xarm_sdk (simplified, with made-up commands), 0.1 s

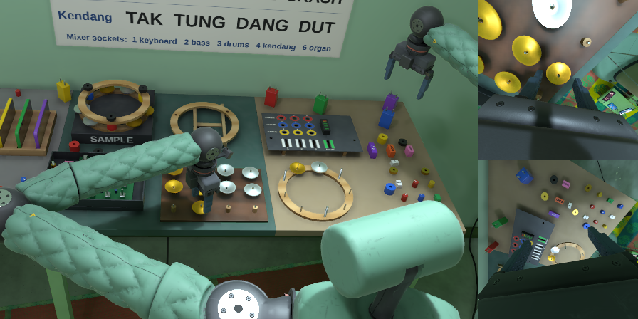R 922 -172 281, 0 0 -100, -68 -73 0, 110. L 561 373 45, 0 0 -100, -81 -58 0, 60. Base. Camera -487 271 1166, 74 1 -67, 10 -99 10
right.set_servo_cartesian([922.1, -171.8, 281.2, -179.9, -0.1, -43.0])
right.set_gripper_position(850)
left.set_servo_cartesian([560.9, 372.8, 44.9, 179.7, 0.0, -54.5])
left.set_gripper_position(463)
base.move(0.0, 0.0, 0.0)

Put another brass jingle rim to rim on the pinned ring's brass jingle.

right.set_servo_cartesian([922.3, -171.8, 281.0, -179.9, -0.1, -43.0])
left.set_servo_cartesian([561.1, 372.6, 41.9, 179.7, 0.0, -54.5])
